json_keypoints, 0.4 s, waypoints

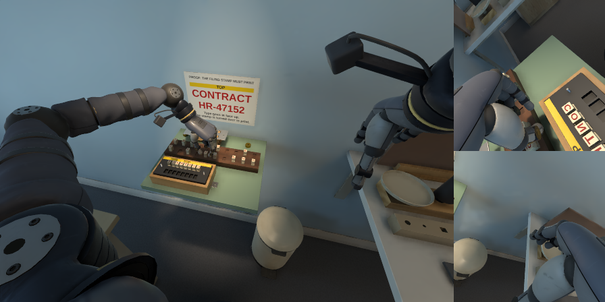R 424 -38 1129, 0 0 -100, 100 0 0, 96, tips 15 -12 123, 21 106 124, 4 106 125, -13 107 122, -28 104 102. L 485 357 892, -1 1 -100, -20 98 1, 11, tips 15 -28 124, 15 -66 125, 6 -43 74, -10 -41 65, -22 -39 59. Camera 121 43 1349, 62 38 -69, 52 -85 0
{"right": {"points": [423.9, -37.6, 1248.6, 365.9, -37.6, 1128.6, 481.9, -37.7, 1128.5], "thumb": [14.9, -12.0, 123.1], "index": [21.1, 105.6, 124.2], "middle": [3.9, 106.3, 125.3], "ring": [-12.5, 106.7, 121.6], "little": [-28.2, 104.4, 102.2]}, "left": {"points": [486.1, 356.3, 1011.6, 481.6, 372.2, 891.7, 488.0, 341.5, 891.5], "thumb": [15.3, -28.2, 124.1], "index": [15.0, -65.7, 125.4], "middle": [6.3, -43.3, 74.0], "ring": [-10.1, -40.5, 65.4], "little": [-21.5, -39.4, 58.9]}}

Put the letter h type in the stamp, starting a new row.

{"right": {"points": [423.9, -37.8, 1248.2, 365.9, -37.8, 1128.2, 481.9, -37.9, 1128.2]}, "left": {"points": [517.4, 316.3, 1011.4, 504.7, 326.4, 891.5, 527.6, 306.0, 891.3], "thumb": [15.5, -28.2, 124.1], "index": [14.9, -65.2, 125.3], "middle": [6.2, -43.5, 74.2], "ring": [-10.1, -40.3, 65.5], "little": [-21.1, -39.2, 59.0]}}
